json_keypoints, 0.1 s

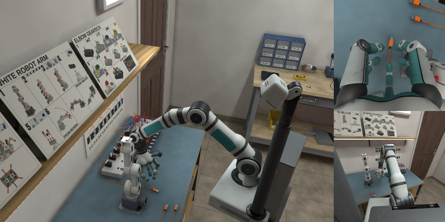R 543 172 84, -46 10 -88, 47 87 -14, 48, tips 0 -32 146, 31 -9 147, 19 26 146, -19 25 146, -31 -10 147. Base. Camera -153 1164 1289, 44 -72 -53, -84 -55 5
{"arm": {"points": [598.1, 159.8, 189.7, 527.2, 142.3, 88.6, 558.8, 201.5, 78.9], "thumb": [0.0, -32.2, 146.1], "index": [30.8, -9.3, 146.8], "middle": [18.7, 26.0, 146.2], "ring": [-18.6, 25.5, 146.4], "little": [-31.1, -10.3, 146.7]}, "base": [0.0, 0.0, 0.000]}

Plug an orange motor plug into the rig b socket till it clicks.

{"arm": {"points": [575.2, 170.5, 168.5, 498.4, 145.9, 73.3, 522.5, 208.3, 61.9], "thumb": [0.0, -32.5, 146.0], "index": [29.9, -9.3, 146.8], "middle": [18.7, 25.8, 146.2], "ring": [-18.7, 25.5, 146.4], "little": [-30.1, -9.3, 146.7]}, "base": [0.0, 0.1, 0.000]}
